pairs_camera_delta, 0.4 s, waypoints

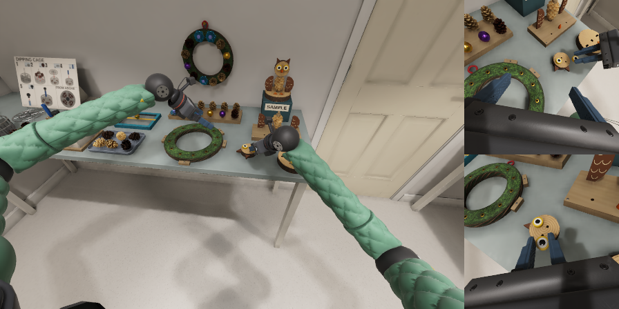R 98 -31 800, -38 10 92, 85 -35 39, 24. L -112 -146 753, 60 35 72, 45 60 -66, 110. Base. Camera 586, 0 -74 -67

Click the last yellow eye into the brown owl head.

R: position x=-12 y=-11 z=+15 grip=-24 | L: position x=+0 y=+0 z=+0 | base forward=+0 left=+0 turn_left=+0.0
